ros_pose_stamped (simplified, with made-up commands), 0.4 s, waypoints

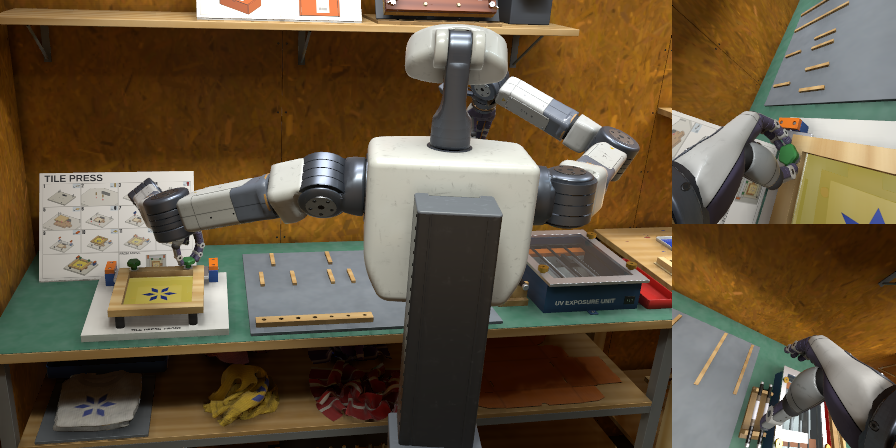R 613 -124 405, 0 0 -100, 100 0 0, 96, tips 15 -12 123, 21 106 124, 4 106 125, -13 107 122, -28 104 102. L 514 600 98, 0 0 -100, -80 60 0, 29, tips 16 -24 124, 24 -69 125, 6 -69 125, -10 -42 56, -22 -42 51. Base. Camera -1191 162 869, 93 3 -36, 4 -100 4
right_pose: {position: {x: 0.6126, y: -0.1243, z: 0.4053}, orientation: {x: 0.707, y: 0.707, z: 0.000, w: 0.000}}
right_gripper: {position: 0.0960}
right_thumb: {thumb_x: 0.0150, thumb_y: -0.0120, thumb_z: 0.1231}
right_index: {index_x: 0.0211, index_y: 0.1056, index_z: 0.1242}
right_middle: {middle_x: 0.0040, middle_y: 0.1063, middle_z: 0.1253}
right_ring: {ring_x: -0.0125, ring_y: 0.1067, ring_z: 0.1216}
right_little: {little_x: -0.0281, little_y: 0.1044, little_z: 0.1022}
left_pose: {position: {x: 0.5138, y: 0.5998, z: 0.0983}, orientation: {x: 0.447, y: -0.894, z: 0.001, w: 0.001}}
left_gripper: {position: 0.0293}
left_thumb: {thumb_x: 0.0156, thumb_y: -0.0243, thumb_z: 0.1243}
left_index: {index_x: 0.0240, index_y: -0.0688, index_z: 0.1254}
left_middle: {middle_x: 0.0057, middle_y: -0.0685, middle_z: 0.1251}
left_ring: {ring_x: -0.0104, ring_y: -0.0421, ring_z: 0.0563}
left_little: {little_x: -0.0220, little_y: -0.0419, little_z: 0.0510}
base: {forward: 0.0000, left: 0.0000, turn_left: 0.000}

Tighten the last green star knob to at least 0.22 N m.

right_pose: {position: {x: 0.6123, y: -0.1247, z: 0.4054}, orientation: {x: 0.707, y: 0.707, z: 0.000, w: 0.000}}
left_pose: {position: {x: 0.5133, y: 0.5999, z: 0.0972}, orientation: {x: 0.535, y: -0.845, z: -0.004, w: 0.000}}
left_gripper: {position: 0.0432}
left_thumb: {thumb_x: 0.0148, thumb_y: -0.0172, thumb_z: 0.1245}
left_index: {index_x: 0.0244, index_y: -0.0755, index_z: 0.1256}
left_middle: {middle_x: 0.0057, middle_y: -0.0762, middle_z: 0.1252}
left_ring: {ring_x: -0.0094, ring_y: -0.0391, ring_z: 0.0593}
left_little: {little_x: -0.0220, little_y: -0.0419, little_z: 0.0540}
base: {forward: 0.0000, left: 0.0002, turn_left: 0.000}
